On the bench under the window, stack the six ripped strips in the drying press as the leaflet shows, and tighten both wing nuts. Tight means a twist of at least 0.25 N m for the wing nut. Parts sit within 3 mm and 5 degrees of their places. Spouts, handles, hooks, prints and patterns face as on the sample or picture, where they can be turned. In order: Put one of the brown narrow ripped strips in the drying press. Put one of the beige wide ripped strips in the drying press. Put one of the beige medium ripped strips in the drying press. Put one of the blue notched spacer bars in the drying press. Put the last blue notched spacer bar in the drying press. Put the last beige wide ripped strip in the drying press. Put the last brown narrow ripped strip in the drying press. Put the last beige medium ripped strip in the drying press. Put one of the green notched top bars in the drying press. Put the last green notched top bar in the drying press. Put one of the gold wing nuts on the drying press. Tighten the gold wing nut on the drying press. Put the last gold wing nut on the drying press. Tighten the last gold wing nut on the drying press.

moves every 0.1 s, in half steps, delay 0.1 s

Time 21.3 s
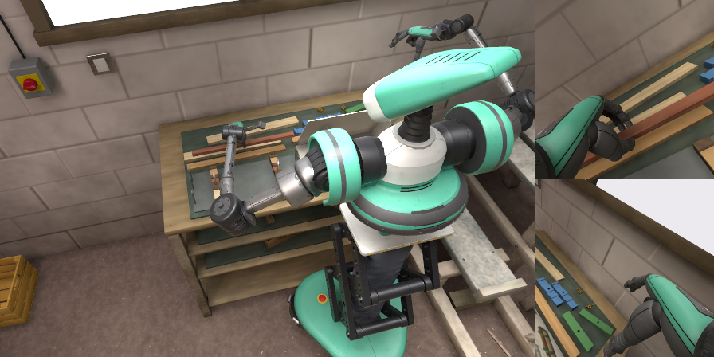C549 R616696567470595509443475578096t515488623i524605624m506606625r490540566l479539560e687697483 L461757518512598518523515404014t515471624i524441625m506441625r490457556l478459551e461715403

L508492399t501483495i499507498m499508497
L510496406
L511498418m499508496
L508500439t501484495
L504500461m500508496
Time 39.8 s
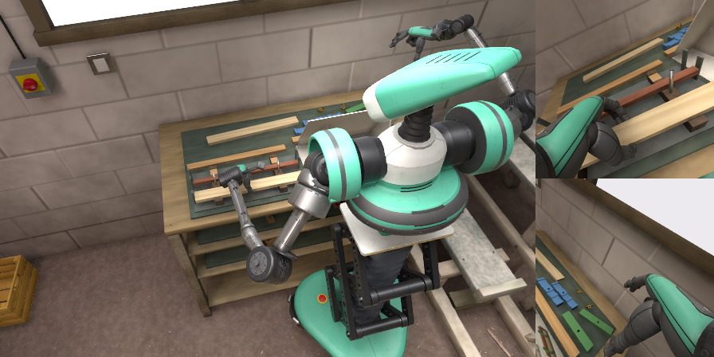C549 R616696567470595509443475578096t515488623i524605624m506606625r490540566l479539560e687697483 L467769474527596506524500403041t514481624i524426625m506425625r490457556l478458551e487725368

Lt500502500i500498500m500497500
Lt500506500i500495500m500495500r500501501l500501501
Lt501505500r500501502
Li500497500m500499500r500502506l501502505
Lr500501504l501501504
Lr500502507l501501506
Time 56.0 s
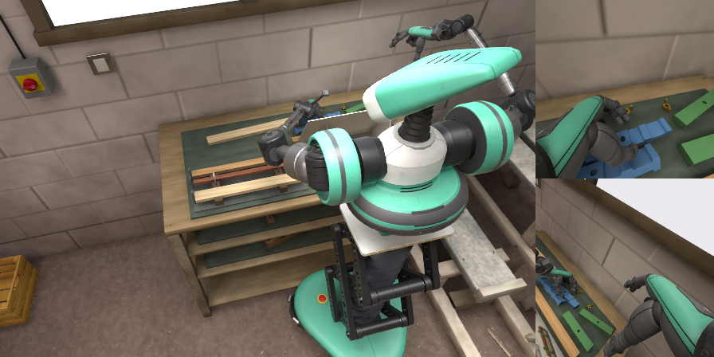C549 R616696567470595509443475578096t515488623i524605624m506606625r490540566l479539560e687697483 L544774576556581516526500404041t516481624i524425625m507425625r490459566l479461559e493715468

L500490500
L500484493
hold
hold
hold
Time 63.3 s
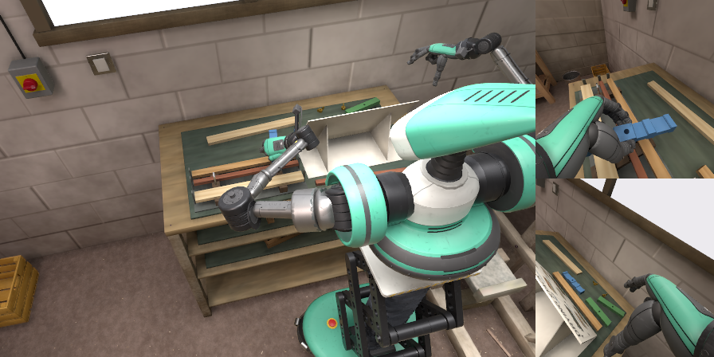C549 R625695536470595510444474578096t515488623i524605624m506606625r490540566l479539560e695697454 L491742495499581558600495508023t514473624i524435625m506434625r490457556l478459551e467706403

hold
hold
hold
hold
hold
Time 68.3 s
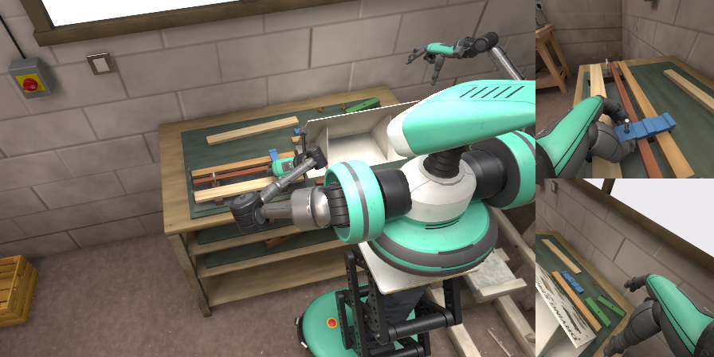C549 R624696538470595509443475579096t515488623i524605624m506606625r490540566l479539560e695697455 L495765492488581558597498523024t515473624i524435626m506435625r490457556l478459551e474717406

L500500500500504500500t501479493i498512496m500509496
Lt500493498i499504499m500503499
Lt500501500i500499500m500499500
Li500498500
Lt501501500i500498500m500498500
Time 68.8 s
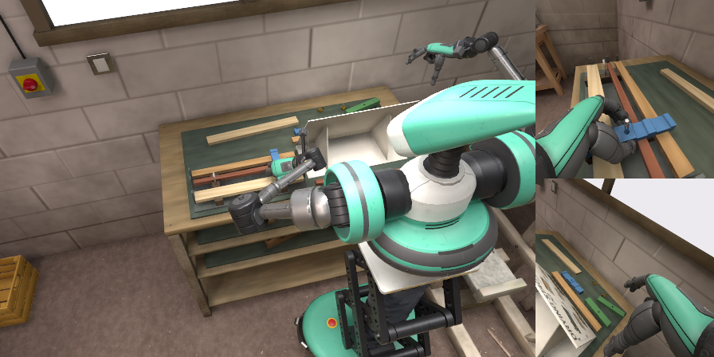C549 R624696538470595509443475579096t515488623i524605624m506606625r490540566l479539560e695697455 L495765492489581558598499520027t515476624i524434626m507434625r490457556l478459551e473717405

Lt501501500i500498500m500498500
Lt500505500i500494500m500494500r500501501l500501501
Li500494500m500494500r500503503l501502503
Lt500503500m500496500r500500505l501502505
Lr500501504
Lt500499500r500500507
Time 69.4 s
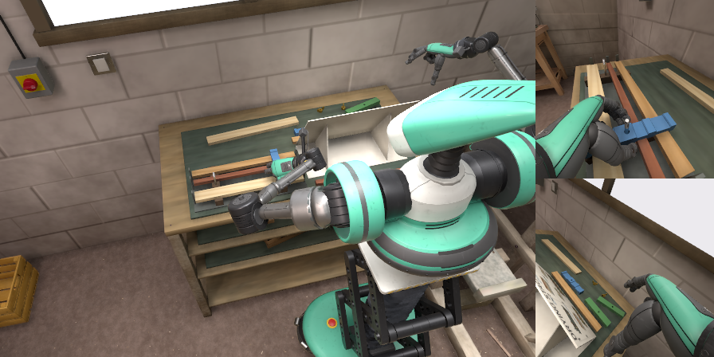C549 R624696538470595509443475579096t515488623i524605624m506606625r490540566l479539560e695697455 L495766492489581558598499520038t515480624i524427626m507427625r490460559l479460553e473717405

Lr500501505l500500502
Lr500500504
Lr500500502l500500502
hold
Ll500500502
L500496500
L498492503
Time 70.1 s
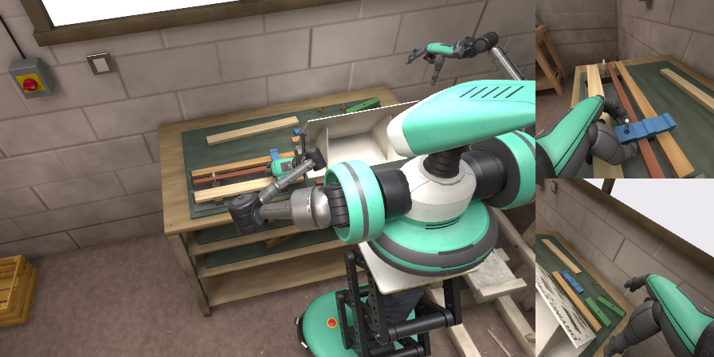C549 R624696538470595509443475579096t515488623i524605624m506606625r490540566l479539560e695697455 L495765492489581558598499520038t515479624i524427626m507427625r490460566l478461558e473717405

L497484508
L494474511
L497466515503504500500
L495462516504508501500
L498464516510514503500t500502500i500498500m500498500
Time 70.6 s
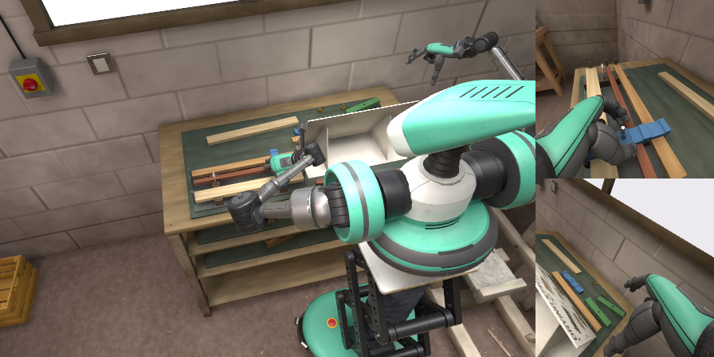C549 R624696538470595509443475579096t515488623i524605624m506606625r490540566l479539560e695697455 L494761494490580559598498519038t515479624i524427626m507427625r490460566l478461559e472715406

L501466516516520505500
L505470516521526505500
L507472515522530507500e478472469
L508474516522532507500e478470469
L510476517524532505500
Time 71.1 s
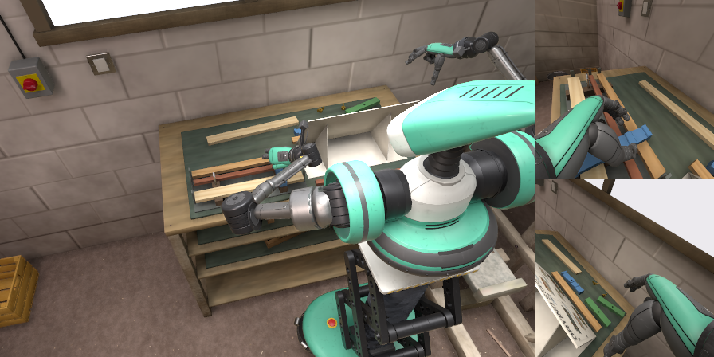C549 R624696538470595509443475579096t515488623i524605624m506606625r490540566l479539560e695697455 L495752499499571570600501501041t515481624i524425626m507425625r490460566l478461559e468710401

L510478520524532505500
L512478521521534505500
L511480523518532506500
L510484520518528506500
L508488516514522505500
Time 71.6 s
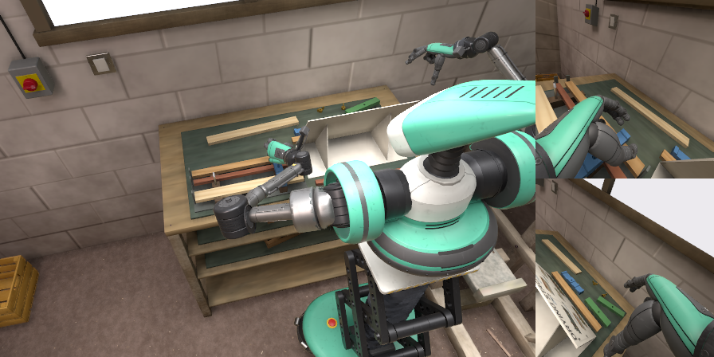C549 R624696538470595509443475579096t515488623i524605624m506606625r490540566l479539560e695697455 L498746505517558580596509474041t515481624i524425626m507425625r490460566l478461559e464705394

L506490512510516503500
L502492507506510502500
L500498503503504500500
L500500500
hold
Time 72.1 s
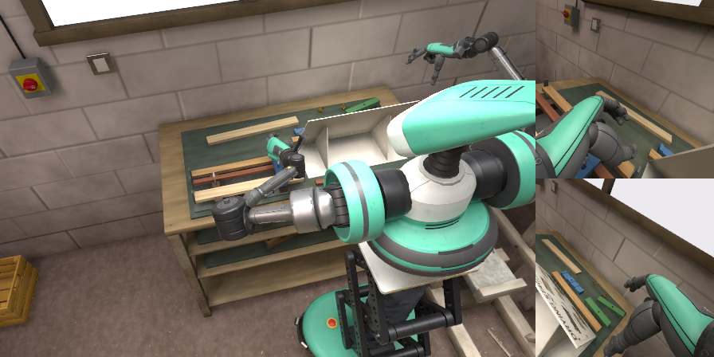C549 R624696538470595509443475579096t515488623i524605624m506606625r490540566l479539560e695697455 L500744507526552582592514462041t515481624i524425626m507425625r490460566l478461559e464704392

hold
B502501500
B508504500
B517508500
B527511500
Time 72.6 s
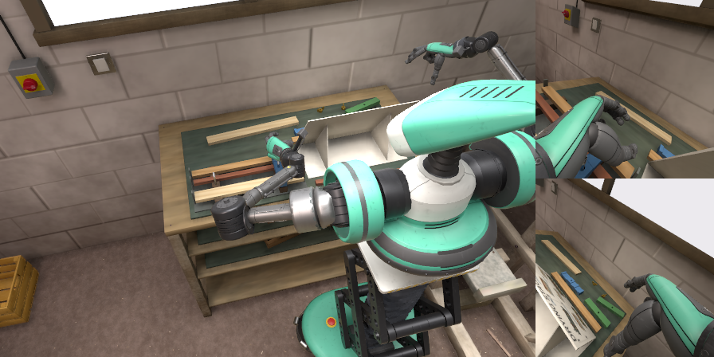C549 R624696539470595509444474578096t515488623i524605624m506606625r490540566l479539560e694697456 L499743508526551582592514463041t515481624i524425626m507425625r490460566l478461559e463704393

B534514501
B538516501
B538517501
B536516500
B531514501
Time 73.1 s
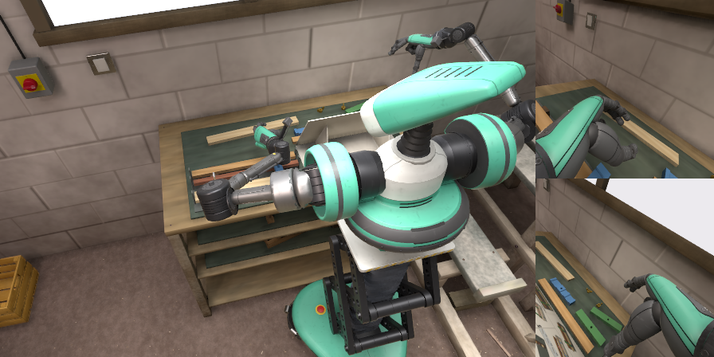C549 R611696556470595509443475578096t515488623i524605624m506606625r490540566l479539560e684697470 L487744525526552582592513463041t515481624i524425626m507425625r490460566l478461559e453704407

B524511501
B516507500
hold
hold
hold
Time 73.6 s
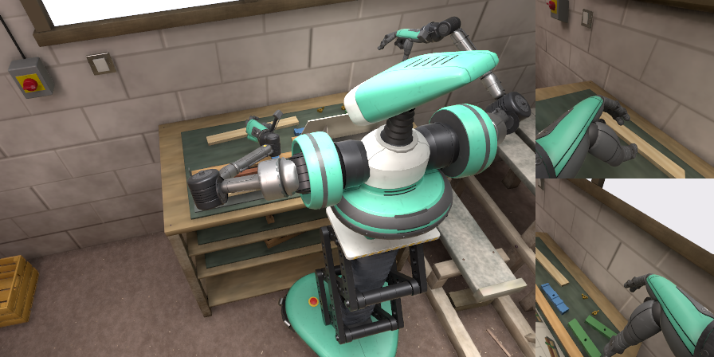C549 R605696564470595509443475578096t515488623i524605624m506606625r490540566l479539560e676697480 L481744533526552582592513463041t515481624i524425626m507425625r490460566l478461559e445704417

hold
hold
hold
hold
hold
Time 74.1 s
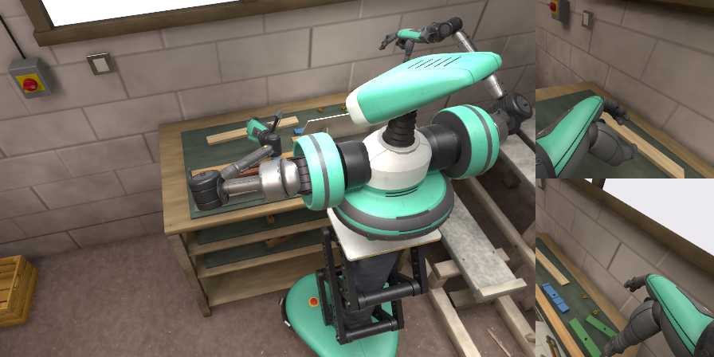C549 R606696563470595509443475578096t515488623i524605624m506606625r490540566l479539560e677697480 L481744532526552582592513463041t515481624i524425626m507425625r490460566l478461559e446704416

hold
L503502502500504500500
L506510509500508503500
L512520521500516503500
L517528530502524504500
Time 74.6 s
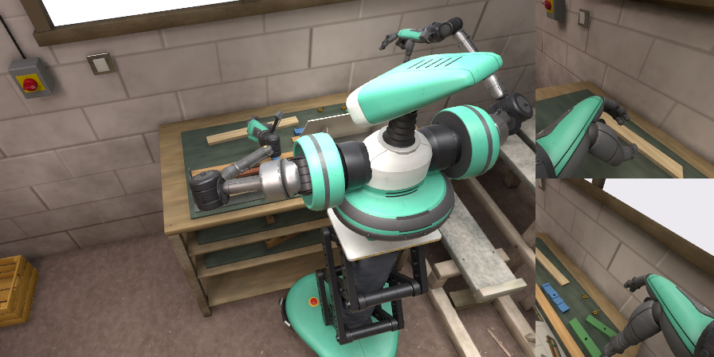C549 R606696563470595509443475578096t515488623i524605624m506606625r490540566l479539560e676697480 L482745533528552581590515460041t515481624i524425626m507425625r490460566l478461559e446704417

L523536537504530505500
L527540540502534507500
L529542544500536507500
L529538544500536507500
L536534542497534510500
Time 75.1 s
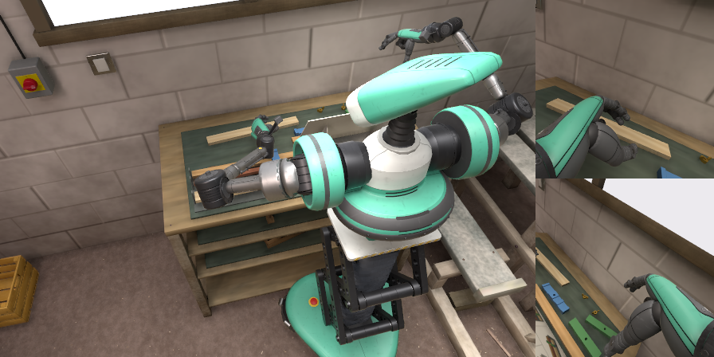C549 R606696563470595509443475578096t515488623i524605624m506606625r490540566l479539560e676697480 L490755543546553571575519436041t515481624i524425626m507425625r490460566l478461559e448709421

L545530541493532512500
L553522539486528515500e513484562
L559518539482526517500e512468574
L563514536480524520500e516456582
L565518533479524522500
